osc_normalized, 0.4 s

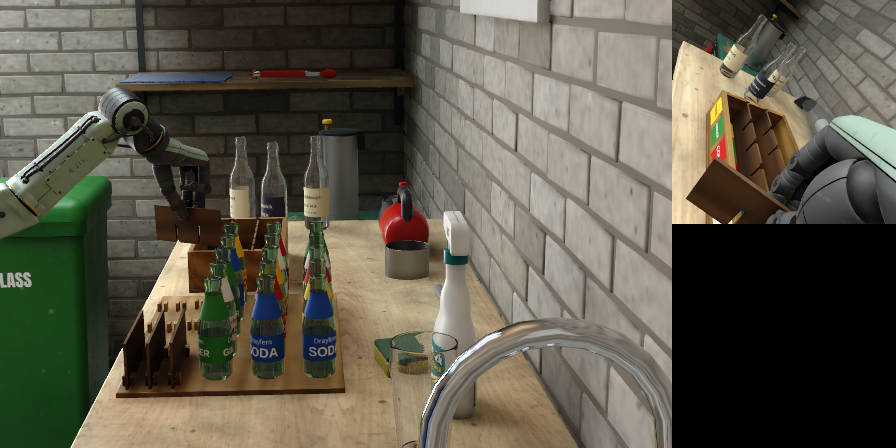R 484 -332 1062, 15 -9 -98, 95 -27 17, 0, tips 19 48 148, 30 66 150, 8 66 149, -13 52 67. Base. Camera -1303 -1178 1466, 93 29 -22, 29 -96 -1

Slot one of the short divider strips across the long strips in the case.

[0.275, -0.124, 0.042, -0.012, 0.013, 0.450, 1.00, 0.000, 0.000, 0.000, 0.000, 0.000, 0.000, 0.000, 0.000, 0.000, 0.000, 0.000, 0.000, 0.000, 0.000, 0.000]
